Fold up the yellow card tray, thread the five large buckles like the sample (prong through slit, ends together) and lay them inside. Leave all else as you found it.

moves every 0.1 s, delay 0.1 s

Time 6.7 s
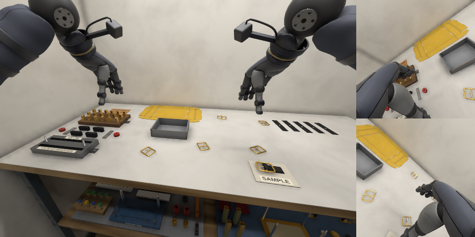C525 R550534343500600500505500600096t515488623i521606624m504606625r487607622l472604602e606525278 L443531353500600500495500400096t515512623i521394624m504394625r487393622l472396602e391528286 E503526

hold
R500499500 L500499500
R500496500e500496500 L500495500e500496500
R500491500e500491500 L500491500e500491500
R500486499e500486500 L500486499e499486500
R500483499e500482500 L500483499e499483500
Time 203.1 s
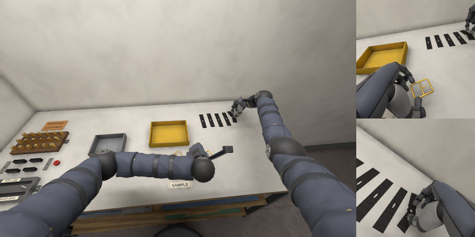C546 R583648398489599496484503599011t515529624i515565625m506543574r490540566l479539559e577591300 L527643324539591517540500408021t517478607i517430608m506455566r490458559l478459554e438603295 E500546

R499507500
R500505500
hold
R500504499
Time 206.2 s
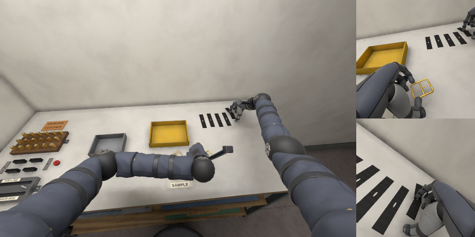C546 R583650398489599497484501599044t515507625i515588625m507543574r490540566l479539560e576590301 L527643324539591517540500408021t517478607i517430608m506455566r490458559l478459554e438603295 E500546

R499493497499500499500i500497500
R499483498
R500484500i500499500
R500493500i500501500
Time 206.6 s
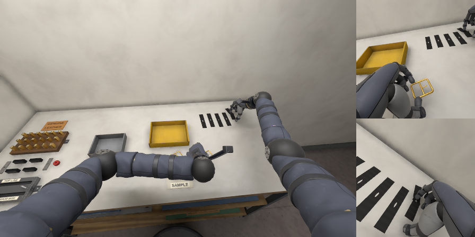C546 R582647397490599496484502599042t515507625i515585625m507543574r490540566l479539560e577592299 L527643324539591517540500408021t517478607i517430608m506455566r490458559l478459554e438603295 E500546

hold
hold
R501488501500500501500t500501500i500498500
R501477502t500509500i500489500
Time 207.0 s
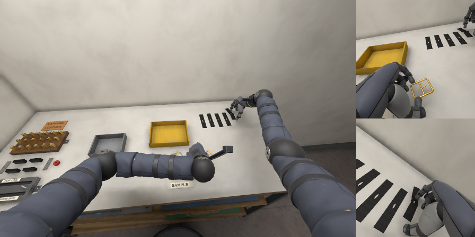C546 R583645397490599496484503599043t515507625i515586625m507543574r490540566l479539560e577592299 L527643324539591517540500408021t517478607i517430608m506455566r490458559l478459554e438603295 E500546

R501474501t500511500i500488500
R500481500t500510500i500488500
R500489500t500509500i500489500
Rt500509500i500495500
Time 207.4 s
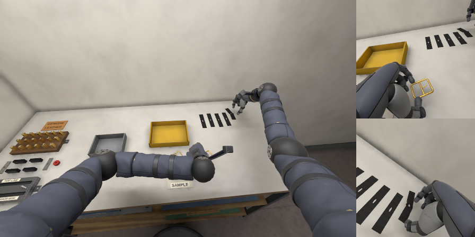C546 R583636398489599496484502599027t515517625i515574626m507543574r490540566l479539560e578591299 L527643324539591517540500408021t517478607i517430608m506455566r490458559l478459554e438603295 E500546

Rt500499500
Rt501504499i501493499m500500499r500500499l500500499
Rt500503500i500498500m500500501r499500500l499500500
Rt500504499i500498499m499500500l499500500
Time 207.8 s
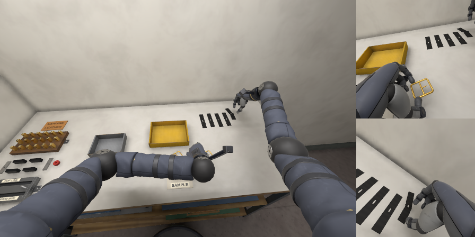C546 R583635398489599496484503599018t515522625i515567625m507543574r490540566l479539559e578591299 L527643324539591517540500408021t517478607i517430608m506455566r490458559l478459554e438603295 E500546

Rt500507499i500494499m500500499r500500499l500500499
Rt500501500i500499500m500501500r501500500l501500500
Rt500503500i500497500m500500499l501500500
Rt499499501i499504501m500500501r500500501
